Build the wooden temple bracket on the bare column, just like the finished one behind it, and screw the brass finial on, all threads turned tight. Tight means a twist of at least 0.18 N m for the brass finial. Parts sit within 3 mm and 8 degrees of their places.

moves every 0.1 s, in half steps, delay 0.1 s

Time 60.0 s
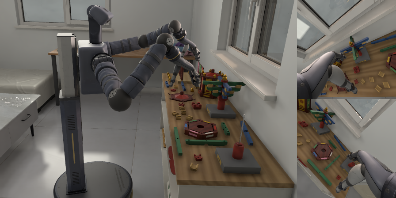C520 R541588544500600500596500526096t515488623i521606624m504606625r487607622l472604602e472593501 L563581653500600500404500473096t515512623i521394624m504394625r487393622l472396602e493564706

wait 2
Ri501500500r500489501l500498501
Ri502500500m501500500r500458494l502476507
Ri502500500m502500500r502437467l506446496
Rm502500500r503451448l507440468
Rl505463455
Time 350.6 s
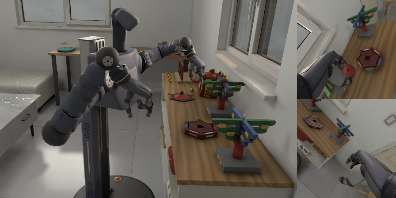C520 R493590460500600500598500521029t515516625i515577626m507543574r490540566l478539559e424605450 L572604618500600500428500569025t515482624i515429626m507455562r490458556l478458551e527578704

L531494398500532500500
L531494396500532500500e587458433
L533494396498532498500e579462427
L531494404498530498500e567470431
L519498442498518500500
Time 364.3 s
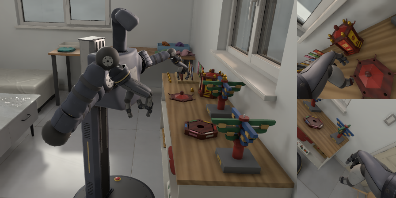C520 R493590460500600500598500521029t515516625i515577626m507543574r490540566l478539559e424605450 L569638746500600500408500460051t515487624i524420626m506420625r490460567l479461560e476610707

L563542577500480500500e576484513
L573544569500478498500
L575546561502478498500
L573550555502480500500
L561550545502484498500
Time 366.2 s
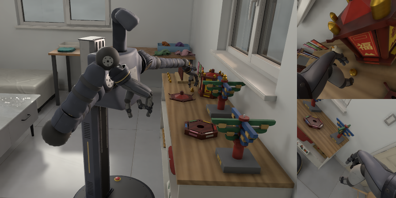C520 R493590460500600500598500521029t515516625i515577626m507543574r490540566l478539559e424605450 L593661770500600500421500439047t515484624i524423626m506423625r490460567l479461560e512602707

L502540502t500496500i500506500m500505500e516528486
L500530500t500496500i500506500m500505500e514530488
L500518498i500506500m500505500e508520492
L500508500t500496500i500506500m500505500e504510494
Lt500496500i500506500m500505500
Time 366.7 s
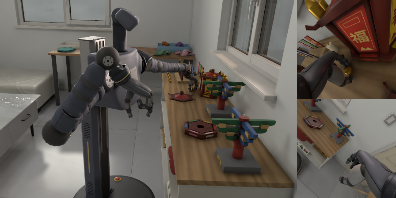C520 R493590460500600500598500521029t515516625i515577626m507543574r490540566l478539559e424605450 L594669770500600500421500439033t515479624i524431626m506431625r490460567l479461560e515607704

Lt500496500i500506500m500505500
Lt500496500i500506500m500505500
Lt500501500i500507500m500505500
L498504500t500496499i500503499m500501499r500500499l500500499
Lt500491498i499503498m500502498r500500498l500500498
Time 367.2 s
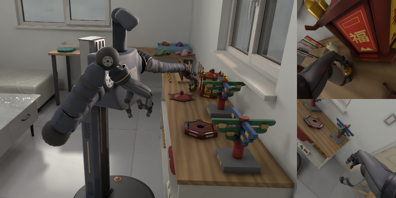C520 R493590460500600500598500521029t515516625i515577626m507543574r490540566l478539559e424605450 L594669770501600500421501439025t515478625i524438627m506437626r490460567l479461560e515607704

Lt501485497i499504498m500503498r500500497l501500497
Li499505498m500505498r500500497
L496500500i499507498r500500497l501499497
L484480498500504502500r500500497
L470454494500510500500r500500497l500500498
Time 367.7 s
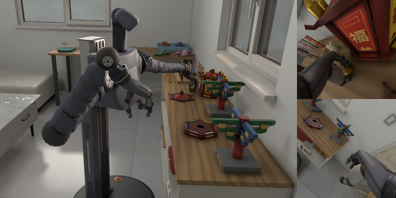C520 R493590460500600500598500521029t515516625i515577626m507543574r490540566l478539559e424605450 L593669770500600500421500439023t515475624i524437625m507436625r490460562l479460556e512607705

L456430487500522500500r500500497l500500498
L444418483500532500500
L440418479498536500500r500499497l500499498
L436422477500536500500
L436424471500538500500e444508499
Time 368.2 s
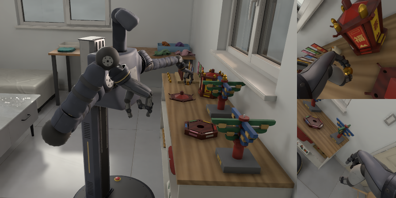C520 R493590460500600500598500521029t515516625i515577626m507543574r490540566l478539559e424605450 L579649766500600500408500460023t515475624i524438625m507436625r490459558l479460553e493606709

L436424467498538500500t502488497r499499499l500499499
L445426457498538500500
L455430443498536502500
L469436430498536502500m499506498r500499499l500500499
L481440422498538500500
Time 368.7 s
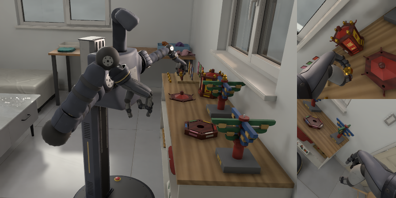C520 R493590460500600500598500521029t515516625i515577626m507543574r490540566l478539559e424605450 L564629754500600501400500493023t515475624i524437625m507436625r490458557l478458552e481605709

L491444414498538500500
L499450410498538500500e502500500
L507454408498538500500e512500502
L513456406498538500500e516496504
L515458404498536502500e522494504
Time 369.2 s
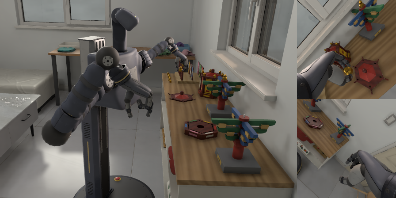C520 R493590460500600500598500521029t515516625i515577626m507543574r490540566l478539559e424605450 L563615731500600501404500528023t515475624i524437625m506437625r490458556l478459551e480605709

L517460404498536502500
L521462404496538500500
L523464404496538500500
L525466406498536500500
L527468406500536500500e548482505
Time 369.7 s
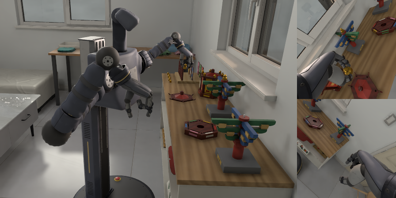C520 R493590460500600500598500521029t515516625i515577626m507543574r490540566l478539559e424605450 L568604705500600500420500559023t515475624i524437625m506437625r490458556l478459551e489600710

L527468404500536500500e554480503
L527468406498536500500
L527470406498536500500
L527470406498536500500
L527470406500536500500
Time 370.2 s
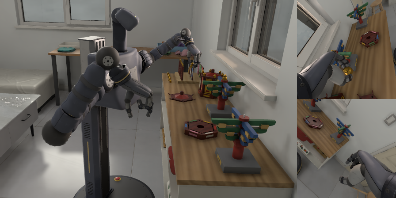C520 R493590460500600500598500521029t515516625i515577626m507543574r490540566l478539559e424605450 L575596679500600500444500583023t515475624i524437625m506437625r490458556l478459551e504592711

L527472406500536500500
L529472406498536500500
L529472406498536500500
L527474406500534500500
L525476412500532500500
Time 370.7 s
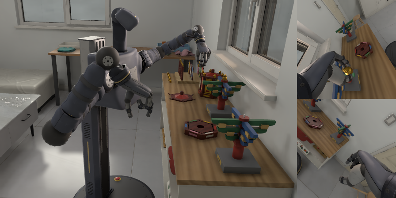C520 R493590460500600500598500521029t515516625i515577626m507543574r490540566l478539559e424605450 L583588653500600500476500597023t515475624i524437625m506437625r490458556l478459551e523580706

L515486444498520500500
hold
L500498502
hold
L502498494500502498500
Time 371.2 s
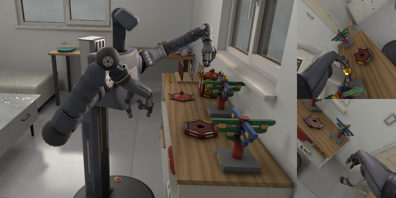C520 R493590460500600500598500521029t515516625i515577626m507543574r490540566l478539559e424605450 L586586643500600500488500599023t515475624i524437625m506437625r490458556l478459551e529576703

L512492462500514500500
L521488430500526500500
L521494428500524500500
L517502444500516500500e534478472
L506504470e518484484
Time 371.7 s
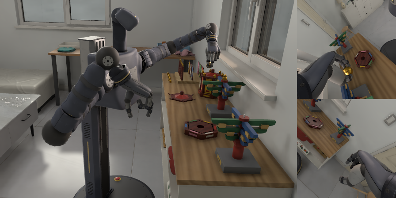C520 R493590459500600500598500521029t515516625i515577626m507543574r490540566l478539559e424605450 L590584630500600500504500600023t515475624i524437625m506437625r490458556l478459551e539570696

hold
hold
L500500502
hold
hold
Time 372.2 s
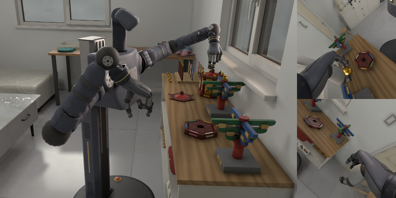C520 R493590460500600500598500521029t515516625i515577626m507543574r490540566l478539559e424605450 L590585628500600500505500600023t515475624i524437625m506437625r490458556l478459551e539570695

hold
hold
B500500493
B500500480
R498500498 L500498498 B500500465
L500498496502502500500 B500500452
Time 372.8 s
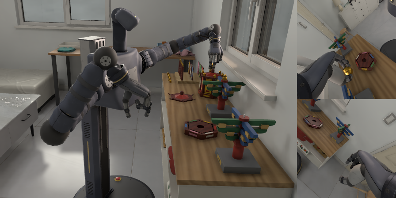C520 R488590459500600500598500517029t515516625i515577626m507543574r490540566l478539559e416605452 L592585623500600499509501600023t515475624i524437625m506437625r490458556l478459551e545570691

B500500442
R498500498 L500500496 B500500434
R498500500 B500500430
B500500427
R498500500 Lt501488497m501505498r500499500 B500500427
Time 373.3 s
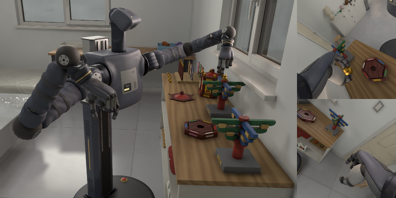C520 R457590453500600500600500494029t515516625i515577626m507543574r490540566l478539559e385605465 L597585588500600500533500594023t515475624i524437625m506437625r490458556l478459551e569569663

B500500431
L498498501 B500500438
B500500446
B500500457
R503500501 B500500470
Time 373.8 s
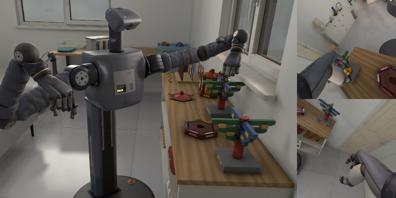C520 R425590456500600500595500470029t515516625i515577626m507543574r490540566l478539559e360605483 L594585553500600501555500584023t515475624i524437625m507436625r490457556l478459551e583569635

L502500503 B500500485
R503498501 L503500505
R503498501
hold
hold
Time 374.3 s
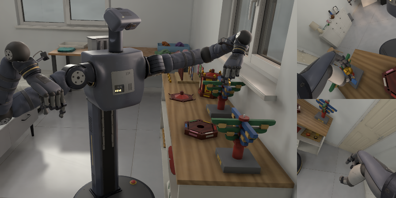C520 R421590457500600500594500466029t515516625i515577626m507543574r490540566l478539559e357605486 L593585548500600500558500581023t515475624i524437625m507436625r490457556l478459551e585570632

hold
hold
hold
L506502480500492500500
L515506458500484500500
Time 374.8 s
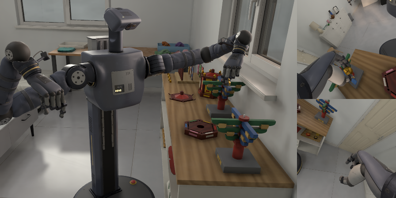C520 R421590457500600499594500466029t515516625i515577626m507543574r490540566l478539559e357605486 L593585547500600500556500583023t515475624i524438625m507436625r490457556l478459551e585569631

L517510450500476500500
L514514454500466500500
L514516457500462500500
L513516459499462498500
L514518457499464498500
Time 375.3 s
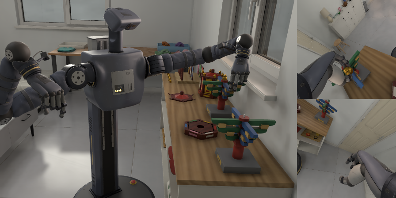C520 R421590457500600500594500466029t515516625i515577626m507543574r490540566l478539559e357605486 L597589534500600501529499596023t515475624i524438625m507436625r490457556l478459551e586568627

L512518455499464498500
L514518457498462501500
L515518458498462501500e503490482
L513520459499462498500e502486480
L513520459499462498500e503488477
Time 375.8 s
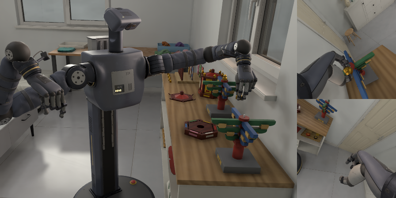C520 R421590457500600500594500466029t515516625i515577626m507543574r490540566l478539559e357605486 L601595522500600500493500600023t515475624i524438625m507436625r490457556l478459551e587566621

L513522459499464498500t502488497
L512528462500464500500
L509534469500470500500
L505536478499478498500
L503524489499488498500
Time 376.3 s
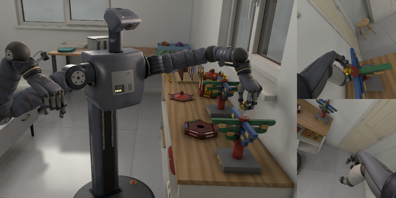C520 R421590457500600500594500466029t515516625i515577626m507543574r490540566l478539559e357605486 L604603513500600500464500593023t516475624i524437625m507437625r490457556l478459551e588565615

hold
hold
hold
hold
L502506499499500498500
L503512498
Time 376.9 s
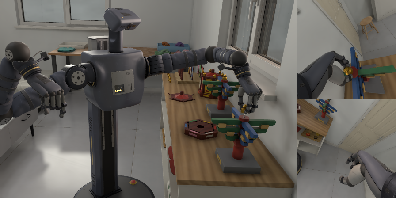C520 R421590457500600500594500466029t515516625i515577626m507543574r490540566l478539559e357605486 L604604512501600500463501593023t516475624i524437625m507437625r490457556l478459551e588566615

L504512500
L503510501
L500510500
L500512500
L500508500
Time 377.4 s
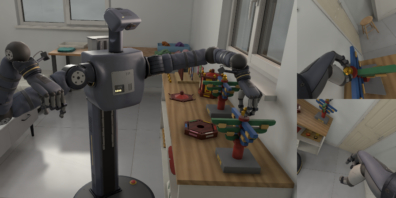C520 R421590457500600500594500466029t515516625i515577626m507543574r490540566l478539559e357605486 L605608512501600499463501593023t516475624i524437625m507437625r490457556l478459551e589567615

hold
hold
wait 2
L499502503500502500500t502482495i498509497m499507497
L498506504501506502500t502481495i498510497m499508497
L499506503501508502500t502481495
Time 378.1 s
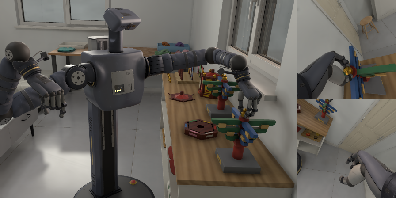C520 R421590457500600500594500466029t515516625i515577626m507543574r490540566l478539559e357605486 L605609512501600500465501594022t516474624i524437626m506436625r490457556l478459551e589567615

L501502502501514502500i498511496
L499502503501540502500
L499502503500570500500t500482495e503506489
L501502502500586500500
L501502502500592500500
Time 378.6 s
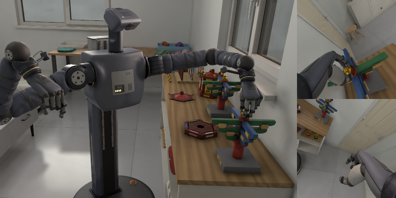C520 R420590457500600500594500466029t515516625i515577626m507543574r490540566l478539559e357605486 L605609512500600500510500599022t517474624i524436625m506436625r490457556l478459551e589569612

L501502502500592500500
L501502502500592500500
L501502502500592500500e497502410
L502502503500592500500
L504502502502592499500
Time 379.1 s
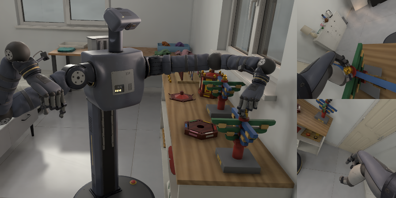C520 R420590457500600500594500466029t515516625i515577626m507543574r490540566l478539559e357605486 L604609512500600499582500557022t517473624i524436625m506436625r490457556l478459551e589571591

L503502501503588501500
L501502502501558502500t499483495i498513496
L501502502500522500500
hold
L503500501502502499500
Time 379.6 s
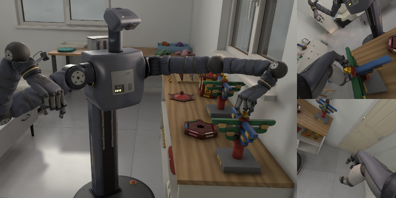C520 R420590457500600500594500466029t515516625i515577626m507543574r490540566l478539559e357605486 L604609513499600499598501518022t515473624i524437625m506436625r490457556l478459551e585571576

hold
hold
L503500501500490500500t500486496i499509497m500508497
L503500501500476500500t500495499i500504499m500503499e510494529
L503500501501444497500t500501500i500499500m500499500
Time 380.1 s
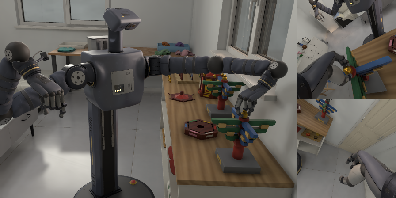C520 R420590457500600500594500466029t515516625i515577626m507543574r490540566l478539559e357605486 L604609512499600500597501525023t515474624i524436625m506435625r490457556l478459551e586571578

L503500501501412497500t501502500i499498500m500498500
L503500501500396500500t501503500i499497500m500497500e519500620
L503498501498392501500t501504500i499497500m500496500
L500498500497396499500t500504500i500493499m500494499r500500503l501502502
L498498501497402499500r500500504l501502505e497490579
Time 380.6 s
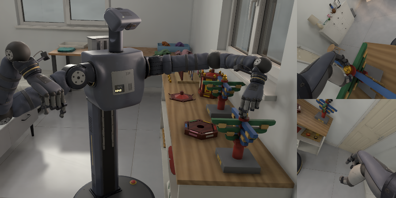C520 R421590457500600500594500466029t515516625i515577626m507543574r490540566l478539559e357605486 L605609513501600501540499592033t516478624i524430625m506430625r490457557l478459551e590570606

L498498501498408501500m500497500r500501504l500501504
L497498499498412501500i500499500r500504505l500501503
L499500498498414501500i500501500r500503504l500500502e494478520
L499500498500414500500r500502503
L500498500500412500500r500500502l501500502
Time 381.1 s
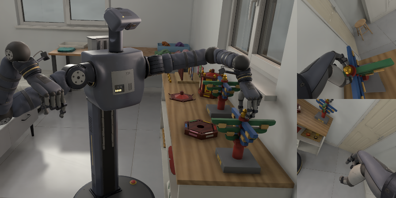C520 R421590457500600500594500466029t515516625i515577626m507543574r490540566l478539559e357605486 L605609513500600500459500591038t515479624i524427625m506427625r490461564l478461557e588565615

L500500500500406500500
L499500498500400500500r500499501l500500502e497468445
L501500497502398499500r500499501l500500502
L502498499502396499500
L500500500502394499500e486474403
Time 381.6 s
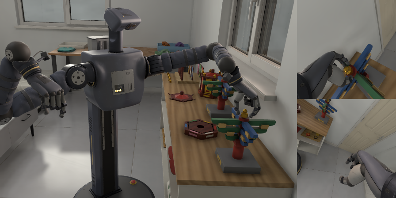C520 R420590457500600500594500466029t515516625i515577626m507543574r490540566l478539559e357605486 L605609513500600500402500521038t515479624i524427625m506427625r490460566l479461559e587558599

L500500500500392500500
L500500500501392502500e477488400
L497502499503394501500e467480403
L497502499503394501500e458474408
L499500498501398502500e461488416
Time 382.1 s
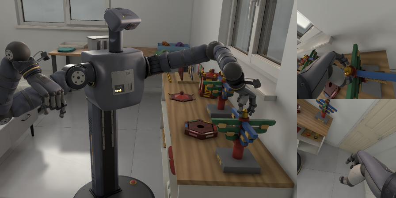C520 R421590457500600499594500466029t515516625i515577626m507543574r490540566l478539559e357605486 L605609513500600500430500429038t515479624i524427625m506427625r490460566l479461560e580553574

L500498500500430500500
hold
L501500502500496500500
hold
Lt500499500i500501500m500502500
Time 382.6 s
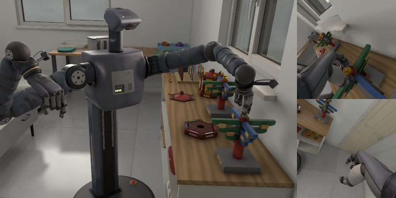C520 R421590457500600499594500466029t515516625i515577626m507543574r490540566l478539559e357605486 L605609513500600500455500411038t515479624i524427625m506427625r490460566l479461560e577553567

L499500498500502500500t500496500i500504500m500505500
L500500500500504500500m500505500
L501500502500504500500i500503500m500505500
L498500501500504500500t500497500i500503500m500505500
L500500500500504500500i500503500m500505500
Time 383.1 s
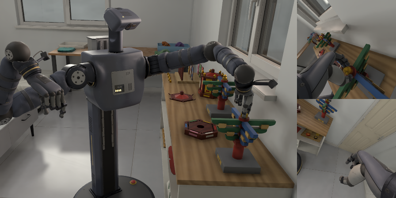C520 R421590457500600500594500466029t515516625i515577626m507543574r490540566l478539559e357605486 L605609513500600500453500412028t515475624i524432625m506434625r490460566l479461560e577553568

L500500500500504500500t500497501i500503501m500505500
L500500500500504500500t500502501i500503501m500500499
L500500500500506500500t500502500i500504500m500499499
L500500500500538500500i500507500e506484525
L500500500500578500500t500495499i500503499m500502500
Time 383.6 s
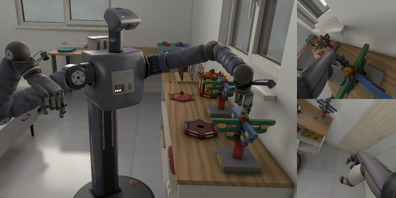C520 R421590457500600500594500466029t515516625i515577626m507543574r490540566l478539559e357605486 L605609512500600500441500419027t515476625i524436626m506434625r490460566l479461560e578551570

L500500500498598501500t500487498i499505498m500506499r500500498l500500498
L498500501498602501500t501481496i498508497m499508498r500500497l501500497e523488584
L498498501500604500500t500480495i498510497m499509497r500500497
L500498500500604500500t500480494i498511496m500509496r500500497l501499497
L501500502500602500500r500500497e520522595
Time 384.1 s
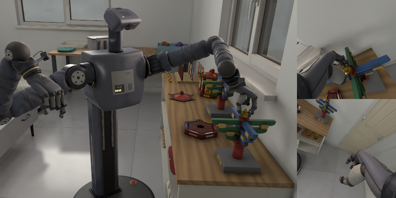C520 R420590457500600500594500466029t515516625i515577626m507543574r490540566l478539559e357605486 L604609512500600500400500502022t516473625i524437625m506435625r490460563l479461556e584550593

L501500502500602500500i498511497m500510496r500500497l500500498
L501500502500602500500t499481494r500500497l500500498
L501500502498600501500e507534573
L502500503498594501500r500499497l500499498
L502498503498586501500
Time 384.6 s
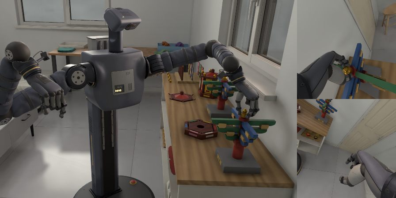C520 R421590457500600500594500466029t515516625i515577626m507543574r490540566l478539559e357605486 L604609512500600501443500582022t516473624i524437626m506435625r490459558l479460553e587559613

L504500502498584501500
L503500501498582501500r499499499l500499499
L503498501500582500500e511540479
L504498500501588502500e513550459
L504500500501598502500t498481494r500499499
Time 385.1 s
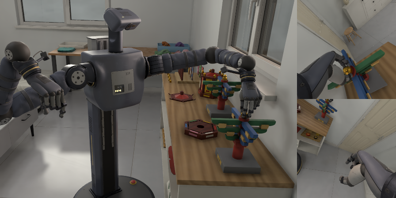C520 R420590457500600500594500466029t515516625i515577626m507543574r490540566l478539559e357605486 L604609512501600501520499598022t516473624i524437626m506436625r490458557l478459551e589569611

L504500500499602503500
L504500500499604503500
L504500500501604502500
L502500499501602502500e478490375
L502500499501574502500
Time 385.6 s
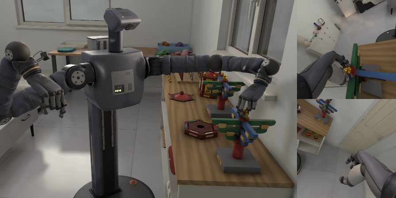C520 R420590457500600499594500466029t515516625i515577626m507543574r490540566l478539559e357605486 L604609513500600499592500539022t516473624i524436626m506436625r490458556l478458551e588571584

L502498499501532502500
Lt497482494i499511496
hold
L500500500500500500500
hold
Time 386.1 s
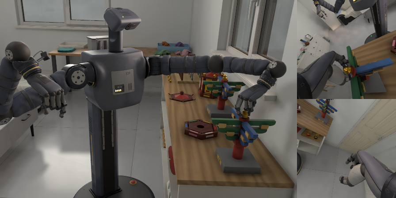C520 R421590457500600500594500466029t515516625i515577626m507543574r490540566l478539559e357605486 L604609513500600499597500525022t516473624i525437625m506435625r490458556l478458551e586571579

hold
hold
hold
L501498497503490501500t499491498i499505499m500505498
L501498497503474501500t500499500i500500501m500501500
L502498496501442502500t500501500i500499500m500499500
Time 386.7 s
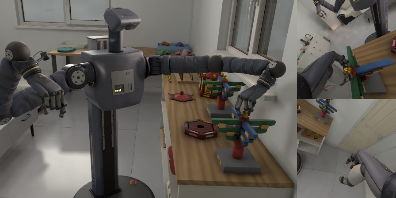C520 R420590457500600500594500466029t515516625i515577626m507543574r490540566l478539559e357605486 L604609513500600500595500530023t515473624i525436626m506435625r490458556l478458551e587571582

L503500498500410500500t500502500i500498500m500497500e521502600
L501500502500396500500t500503500i500497499m500496500
L499498503498394501500t500505500i499493499m500494500r500501502l500501502
L498498501498398501500t500504500i499493499m500495500r500503503l500501504e499492587
L497500499498404501500i499496500r500501506l500501503
